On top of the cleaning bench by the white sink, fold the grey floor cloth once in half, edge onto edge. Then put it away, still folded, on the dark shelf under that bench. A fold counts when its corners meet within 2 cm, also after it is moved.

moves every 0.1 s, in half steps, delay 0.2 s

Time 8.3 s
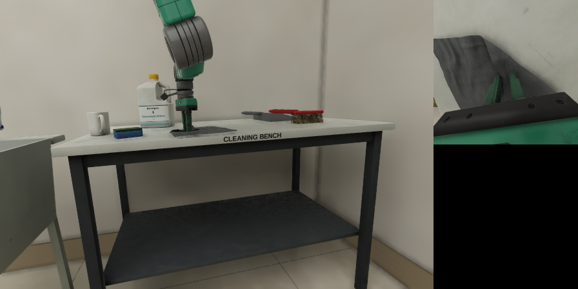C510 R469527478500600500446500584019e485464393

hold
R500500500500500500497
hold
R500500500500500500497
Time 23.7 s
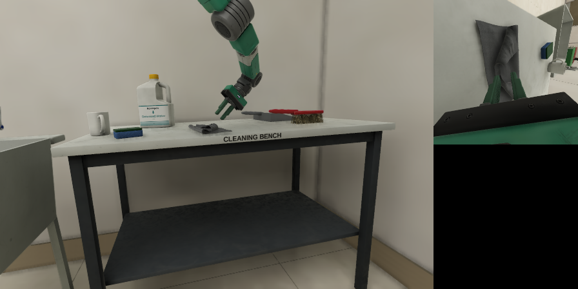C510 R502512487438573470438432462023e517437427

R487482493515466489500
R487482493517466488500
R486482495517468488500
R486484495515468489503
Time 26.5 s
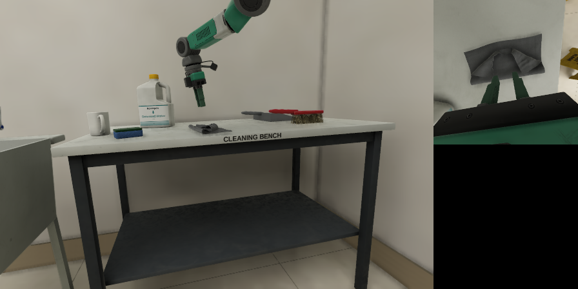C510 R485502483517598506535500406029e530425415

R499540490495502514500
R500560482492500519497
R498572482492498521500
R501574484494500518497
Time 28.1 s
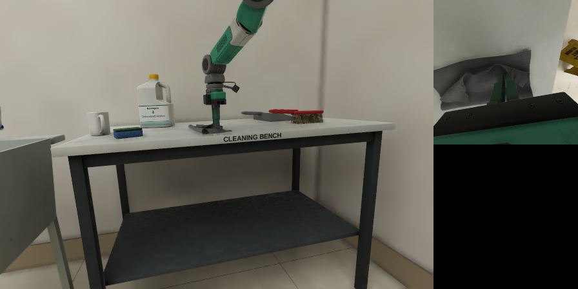C510 R501520472500600500535500406000e533424400

R435468554
R441482551
R456488536
R478494518
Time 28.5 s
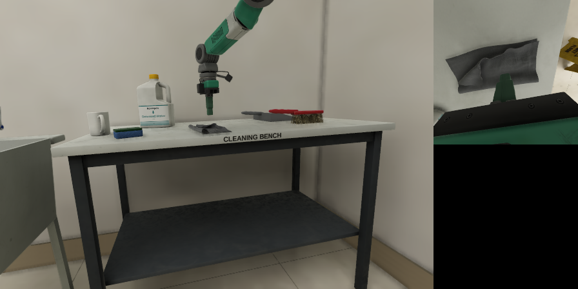C510 R492511480500600500535500406000e532424408

R493498505
hold
hold
hold
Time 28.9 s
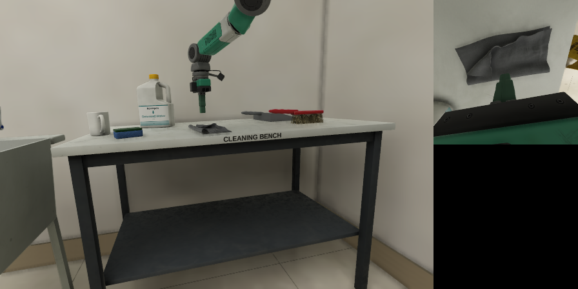C510 R486509485500600500535500406000e530425414

R489516507
R476532516
R472548520
R482556518
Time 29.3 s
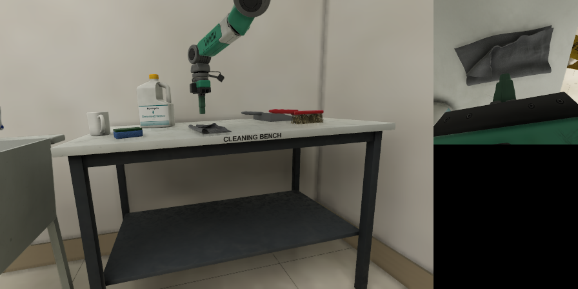C510 R485511485500600500535500406000e530426415

R496556518
R508548521
R517530530
R523512536
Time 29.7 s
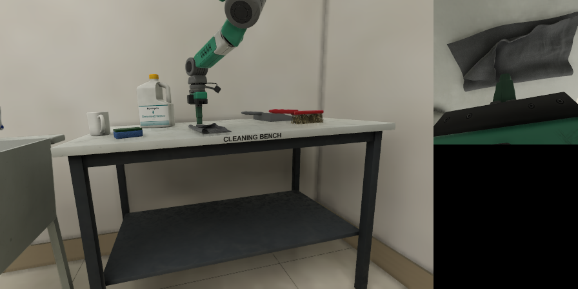C510 R482523490500600500535500406000e523432421

R524502540
R522498540
R522494540
R523486538
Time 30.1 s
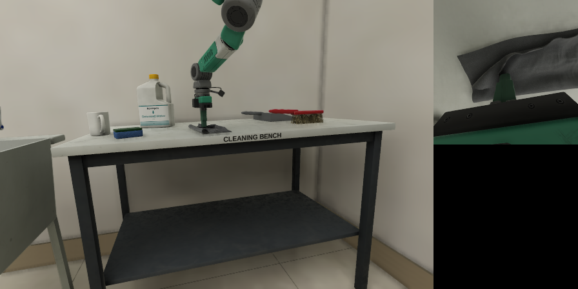C510 R486525497500600500535500406000e522432425

R519468532
R510450521500500498519
R488438499
R466436479500500500529
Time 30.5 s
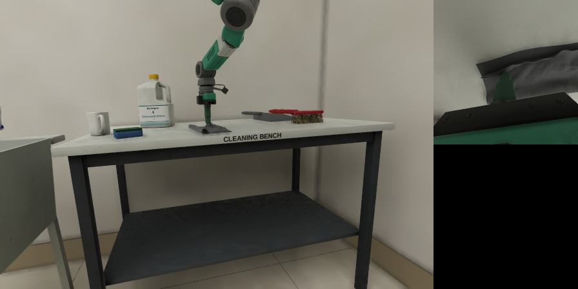C510 R491519505500600500535500406002e522429430

R458450472
R466468475
R481486484
R493496493
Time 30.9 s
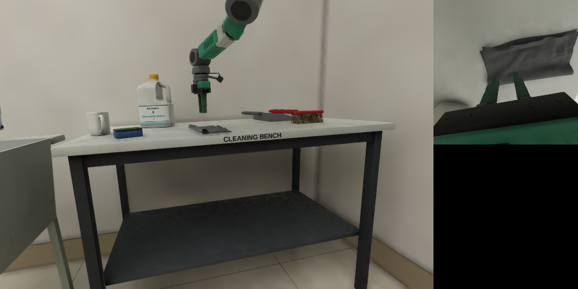C510 R484509501500600501535501406031e525426428

hold
hold
hold
R505510511500506500500
R508524521500510500500
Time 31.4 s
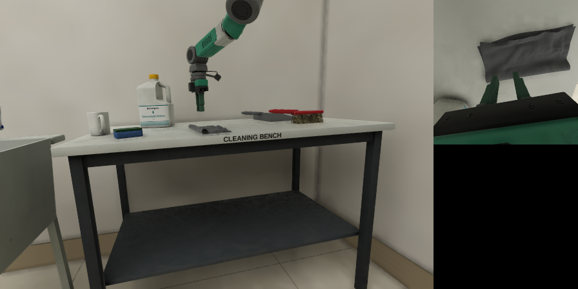C510 R483508499500600500535500406031e525426427

R509538529500514500500
R511548531500516500500
R510554525500512500500
R506552517500508500500
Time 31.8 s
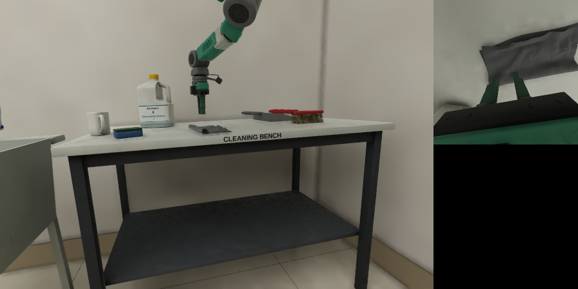C510 R484512503500600500529500404031e523428429

R503544508
R502534504
R500520500
R500508500
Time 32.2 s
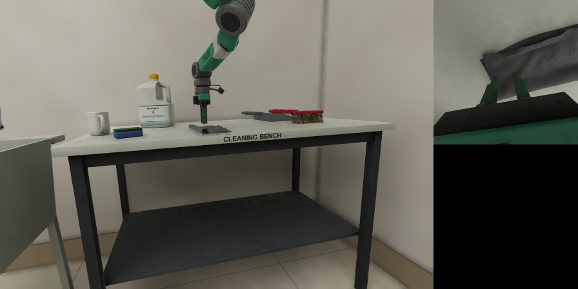C510 R486523507500600500523500403031e517433433

hold
hold
hold
hold
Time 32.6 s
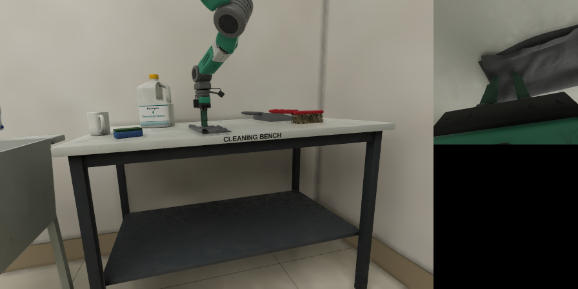C510 R486526507500600500523500403031e516434433

R500502500
hold
R500504500
R500504500
R500504500
R500504500
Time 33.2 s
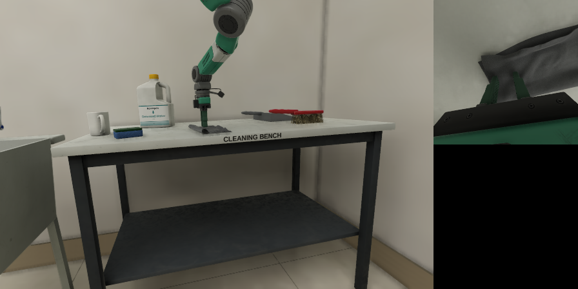C510 R486526507500600500523500403031e516434433

hold
R500504500
hold
R500504500
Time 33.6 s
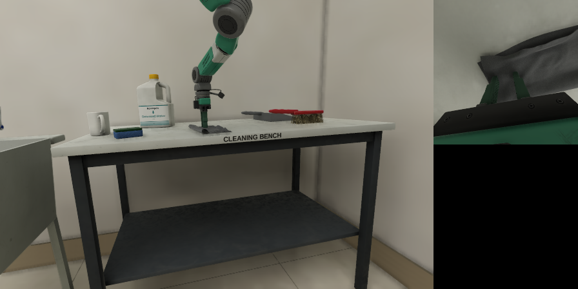C510 R486527507500600500523500403031e516434433

R500500500
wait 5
R500504500
R500506500500500500497
hold
R500506498500500500497
